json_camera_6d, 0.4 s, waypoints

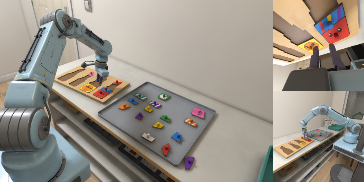R -228 -66 1087, -23 87 44, 54 49 -69, 26. Base. Camera 637, 4 -83 -55
{"arm": {"position": [-0.228, -0.066, 1.087], "rotation": [0.810, -0.077, 0.581, 0.539, 0.487, -0.687], "gripper": 0.026}, "base": [0.000, 0.000, 0.000]}

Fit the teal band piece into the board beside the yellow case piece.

{"arm": {"position": [-0.078, -0.044, 1.063], "rotation": [0.726, -0.259, 0.637, 0.678, 0.423, -0.601], "gripper": 0.026}, "base": [0.000, 0.000, 0.000]}
